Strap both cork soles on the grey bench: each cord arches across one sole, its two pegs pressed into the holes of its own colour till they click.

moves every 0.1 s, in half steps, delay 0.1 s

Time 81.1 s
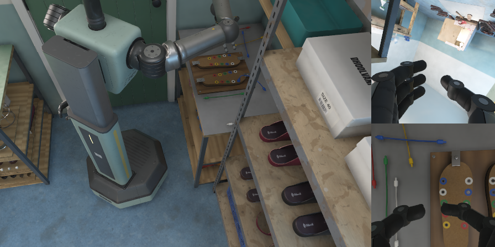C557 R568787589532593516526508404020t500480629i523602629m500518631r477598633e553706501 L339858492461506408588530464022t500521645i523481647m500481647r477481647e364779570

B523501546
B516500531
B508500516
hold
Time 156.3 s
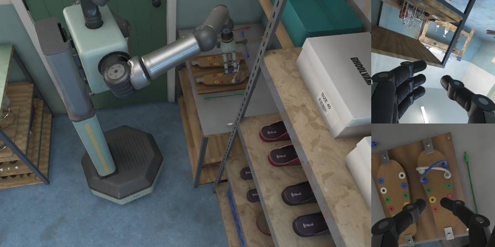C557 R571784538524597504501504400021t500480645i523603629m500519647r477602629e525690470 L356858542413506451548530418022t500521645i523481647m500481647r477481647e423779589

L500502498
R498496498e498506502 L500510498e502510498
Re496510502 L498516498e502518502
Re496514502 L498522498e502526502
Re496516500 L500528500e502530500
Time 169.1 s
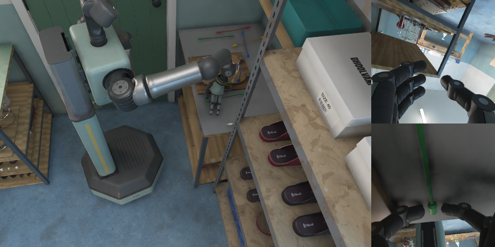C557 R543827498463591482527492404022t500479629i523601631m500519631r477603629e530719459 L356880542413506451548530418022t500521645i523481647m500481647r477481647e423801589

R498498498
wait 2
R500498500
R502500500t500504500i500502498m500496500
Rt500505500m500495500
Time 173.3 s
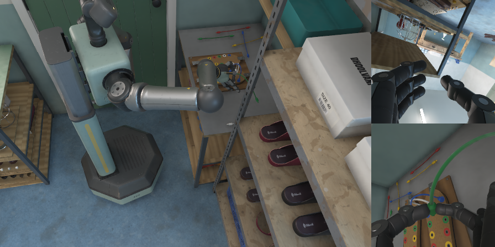C557 R578788514577549541507557418006t500486629i523588641m500510632r477577645e531710418 L357880542413506451548530418022t500521645i523481647m500481647r477481647e423801589

R505588566459500470500
R492586556457500476500
R488574540459500480500
R491552522469500485500t500523481m500465466r500499500
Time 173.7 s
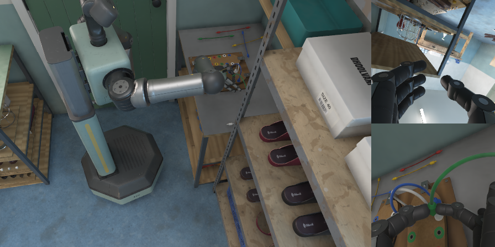C557 R578804525585544529515532407006t500487629i523587641m500510632r477578645e534719441 L356880542413506451548530418022t500521645i523481647m500481647r477481647e423801589

R493540512480500491500t500520484i500499500m500468471r500496501
R496524504490502496500t500517487i500497502m500472476r500494502
R498510500t500514490m500476482r500494502
R498500500498500498500t500512492i500502499m500479485r500498501
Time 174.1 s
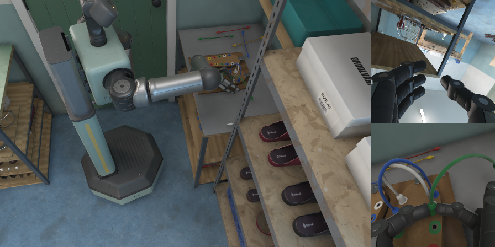C557 R577811527588542523516519403006t500487629i523584643m500510632r477574646e533729454 L356880542413506451548530418022t500521645i523481647m500481647r477481647e423801589

Ri500504498r500502500
Rr500504499
hold
R496500498498500498500t500512492i500503498m500480486r500503499
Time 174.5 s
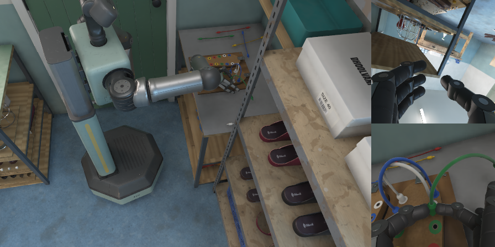C557 R577811527588542523517518403006t500486630i523585642m500510632r477575646e533729454 L356880542413506451548530418022t500521645i523481647m500481647r477481647e423801589

R492502498492500496500
R488504499486502493500t500511493m500481487
R486502499486502491500
R486502499486502491500m500482487
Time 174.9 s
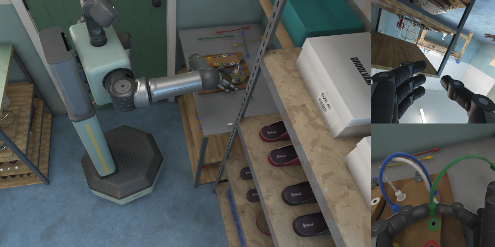C557 R575812527590539519517509402006t500486630i523586642m500510632r477577646e532734458 L356880542413506451548530418022t500521645i523481647m500481647r477481647e423801589

R488502499486502491500
R488504499488500491500
R492506500492500494500
R496508498
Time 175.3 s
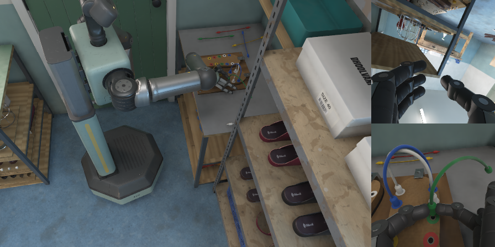C557 R573813528592536516517500401006t500486630i523586642m500510632r477577646e530739463 L356880542413506451548530418022t500521645i523481647m500481647r477481647e423801589

R498508496
R498506498
R498508498
R498510498t500512492m500479485
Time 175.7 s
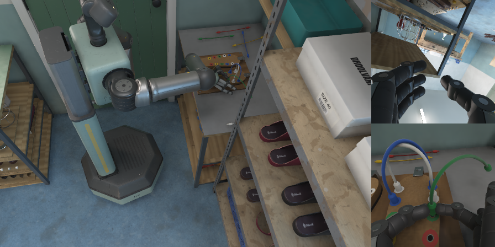C557 R573815528592535516517500401006t500486629i523586642m500510632r477577646e530740464 L356880542413506451548530418022t500521645i523481647m500481647r477481647e423801589

R498512498t500515490m500476482
R498510498t500517488m500474478
Rt500518486m500471475
Rt500520485m500469472
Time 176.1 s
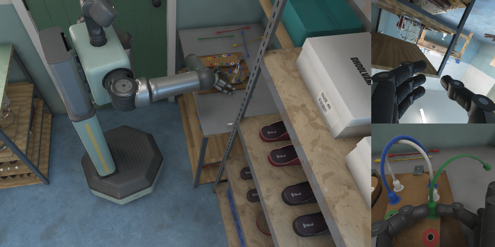C557 R573816528592535516517500401006t500486630i523586642m500510631r477577646e529741464 L356880542413506451548530418022t500521645i523481647m500481647r477481647e423801589

Rt500521484m500468471
hold
hold
hold
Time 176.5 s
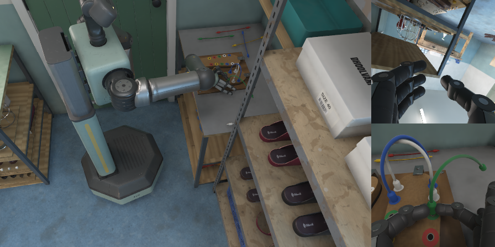C557 R573816528592535516517500401006t500486630i523586642m500510631r477577646e529741464 L356880542413506451548530418022t500521645i523481647m500481647r477481647e423801589

hold
R496502496
R496500496t500518487i500502499m500472477
Rt500507496i500501500m500489494
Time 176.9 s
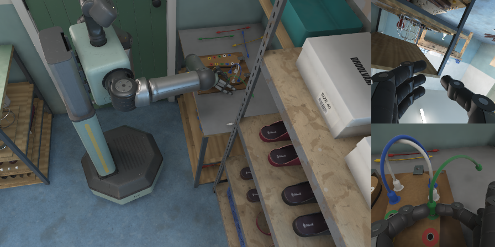C557 R573816528592535516517500401006t500486630i523586642m500510632r477577646e530741464 L356880542413506451548530418022t500521645i523481647m500481647r477481647e423801589

Rt500499500m500500501
Rm500501500
R498498498t500499500
Rt500498500m500502500
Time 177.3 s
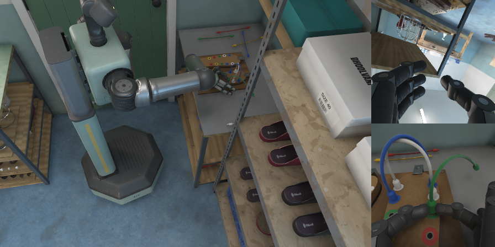C557 R573816528592536516517500401008t500485630i523586642m500511632r477577646e529741464 L356880542413506451548530418022t500521645i523481647m500481647r477481647e423801589

Rt500496500m500504500r500502499
R498498498t500494499i500507495m500508499r500509495
Rt500497500i500506496m500506499r500514492
Rt500499499i500511492m500503499r500516491
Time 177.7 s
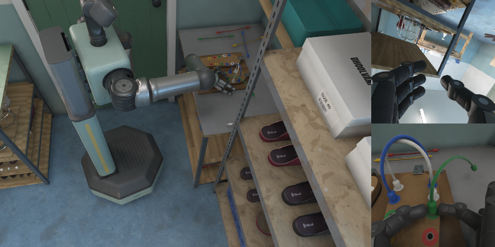C557 R573816528592536516517500401018t500481629i523588641m500517631r477584642e530741464 L356880542413506451548530418022t500521645i523481647m500481647r477481647e423801589

R500498498r500515490
R508490498i500513490r500512491
R514484499r500506495
R510488498r500503498
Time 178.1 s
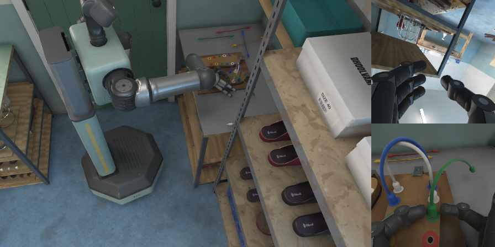C557 R575814528592535515517500401018t500481628i523598633m500517631r477597634e530739463 L356880542413506451548530418022t500521645i523481647m500481647r477481647e423801589

Rr500504496
Ri500503497r500504496
R498496498t500501501i500502498m500498500
Rt500505501m500495500
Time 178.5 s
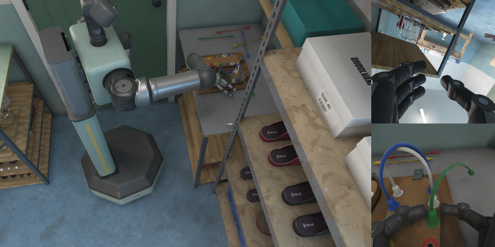C557 R576814528592536515517500401018t500482629i523600631m500517631r477601630e530738463 L356880542413506451548530418022t500521645i523481647m500481647r477481647e423801589

Rm500495500
Rt500505500m500495500
Rt500499500m500495500
Rm500495500
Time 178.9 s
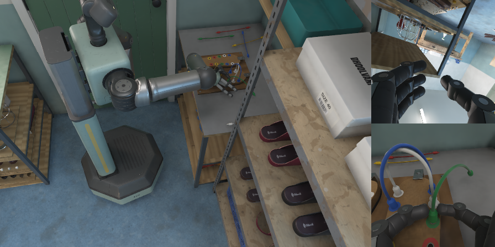C557 R576814528592536516517500401009t500485630i523600631m500512631r477602629e530738463 L356880542413506451548530418022t500521645i523481647m500481647r477481647e423801589

Rt500503497i500502498m500493496r500499501
Rt500513492i500499500m500482487r500496503
Rt500521485i500497503m500473476r500494505
Rt500522484i500495504m500471473r500494505
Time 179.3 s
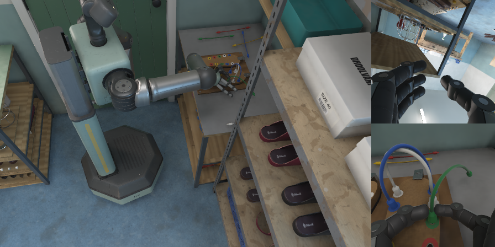C557 R576813528592535516517500401002t500488627i523597634m500507628r477599632e530738463 L356880542413506451548530418022t500521645i523481647m500481647r477481647e423801589

Rt500523483i500495504m500468470r500494505
Rt500521485i500494504m500469472r500494505
Ri500495504r500493505
Rt500521485m500468472r500493504
